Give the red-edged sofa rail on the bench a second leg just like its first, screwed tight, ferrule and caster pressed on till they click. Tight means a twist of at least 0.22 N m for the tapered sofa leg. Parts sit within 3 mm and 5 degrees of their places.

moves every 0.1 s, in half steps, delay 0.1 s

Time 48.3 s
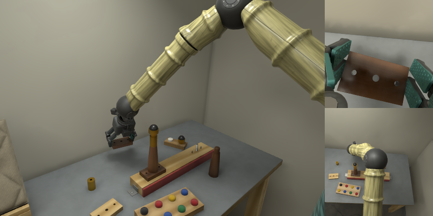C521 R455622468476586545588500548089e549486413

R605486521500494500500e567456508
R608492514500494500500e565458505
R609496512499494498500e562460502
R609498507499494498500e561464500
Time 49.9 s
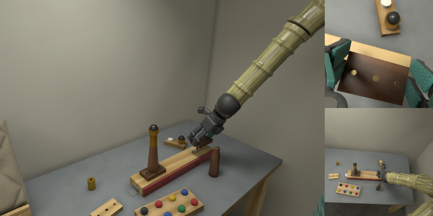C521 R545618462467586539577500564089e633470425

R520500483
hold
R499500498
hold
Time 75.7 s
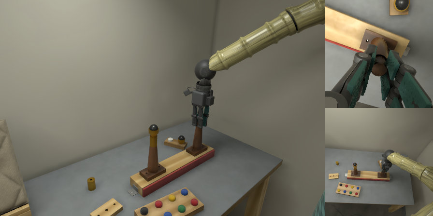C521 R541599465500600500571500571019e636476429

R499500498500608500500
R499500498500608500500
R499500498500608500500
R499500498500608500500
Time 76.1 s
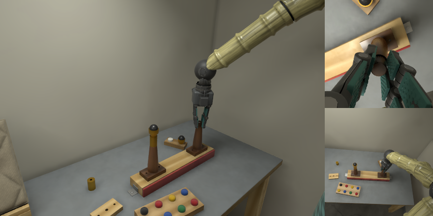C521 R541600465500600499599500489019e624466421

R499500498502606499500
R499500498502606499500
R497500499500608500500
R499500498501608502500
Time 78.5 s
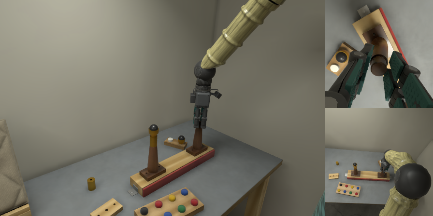C521 R541600465500600500493500400028e591453401

R501498497500394500500
R503500501499394498500
R500500500499394498500
R497500499499394498500
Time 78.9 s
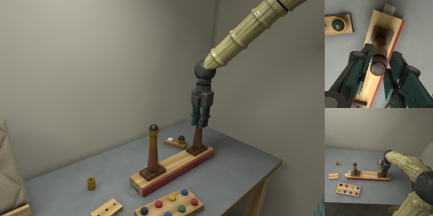C521 R541600465500600500574500432028e608457411

R499500498500394500500
R502500499500394500500
R500500500499394498500
R500500500499394498500
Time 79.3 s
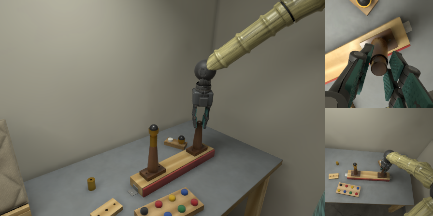C521 R541600465500600500600500506028e624466422

R499502498499396498500
R499502498500408500500
R500500500500428500489
R499498498500458500500
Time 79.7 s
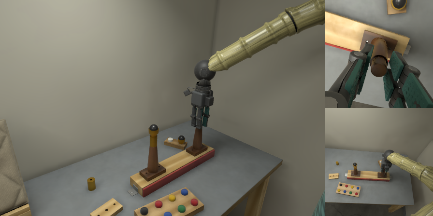C521 R541600465500600500571500570028e635476429

R499500498500484500500
hold
hold
R499502498500546500500
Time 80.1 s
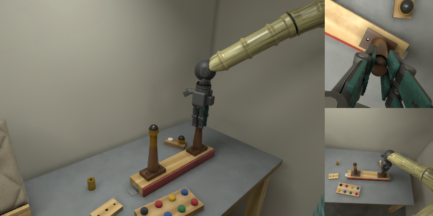C521 R541600465500600500561500579019e638479431

R499502498500590500500
R499500498500606500500
R499500498500608500500
R499500498501610502500
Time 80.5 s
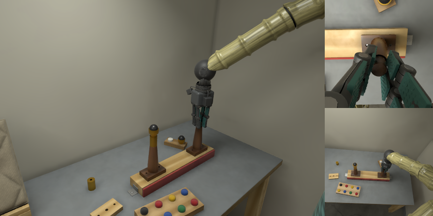C521 R541600465500600500596500529019e631472426

R499500498501608502500
R499500498500608500500
R499500498500608500500
R499500498500606500500
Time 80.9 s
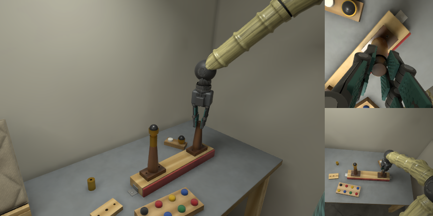C521 R541600465499600500587500450019e618462417

R497500499500606500500
R497500499500608500500
R497500499502608499500
R497500499502606499500
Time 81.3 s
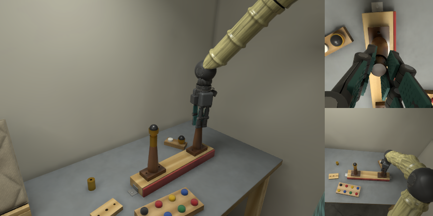C521 R541600465499600499524500403019e602455407

R496500497500606500500
R496500497500606500500
R496500497500606500500
R496500497500606500500
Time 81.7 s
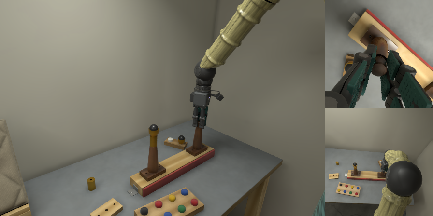C521 R541600465500600499447499415019e585452397

R496500497500604500500
R496500497502592499500
R496500497502572499509
R496500497500542500500
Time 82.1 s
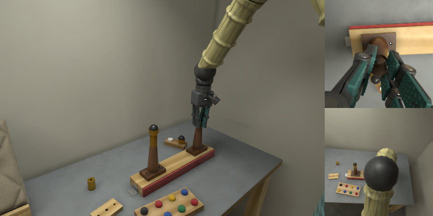C521 R541600465500600500404500471019e569453388

R499500498500508500500
R502500499500458500500e524494512
R502500499500416500500
R502500499499396498500
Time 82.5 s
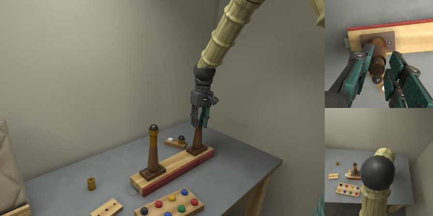C521 R541600465500600500408500462028e567453387

R503500501499392498500
R501498502500392500500
R498498501500394500500
R500500500501394497500
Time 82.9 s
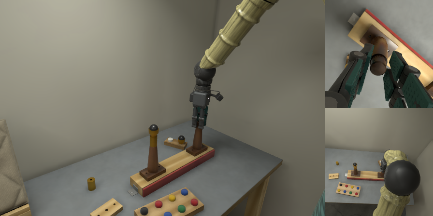C521 R541600465500600500454500411028e584452397

R500500500501394497500
R500500500500394500500
R502500499500394500500
R502500499499394498500
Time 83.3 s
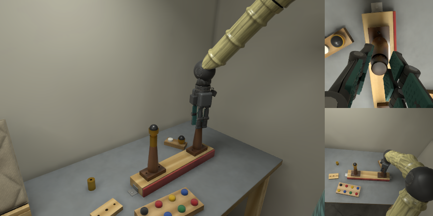C521 R541600465500600500542500409028e600455407

R499500498499394498500
R497500499499394498500
R500500500500394500500
R502500499500394500500
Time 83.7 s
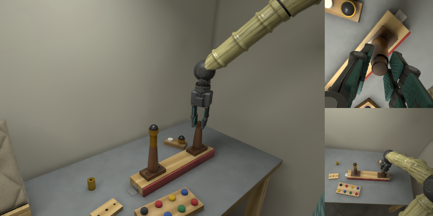C521 R541600465500600500594500467028e617462417

R502500499499394498500
R499500498499394498500
R497502499499396498500
R499502498499408498500
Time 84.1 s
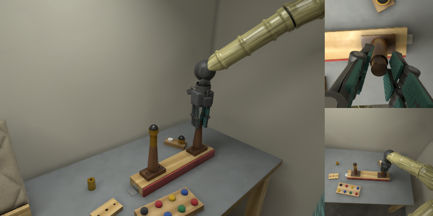C521 R541600465500600500590500544028e631472426

R500500500500428500489
R499498498500458500500
R501500497500484500500
hold
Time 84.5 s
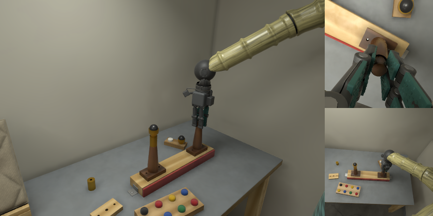C521 R541600465500600500562500579019e638479431

hold
R499502498500546500500
R499502498500590500500
R499502498501606502500
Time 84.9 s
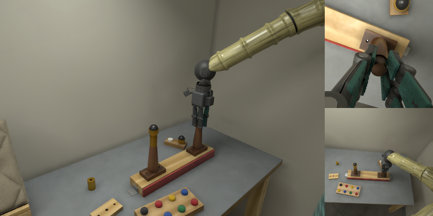C521 R541600465500600500577500564019e636477430

R499502498501608502500
R499500498500610500500
R499500498500610500500
R499500498500608500500
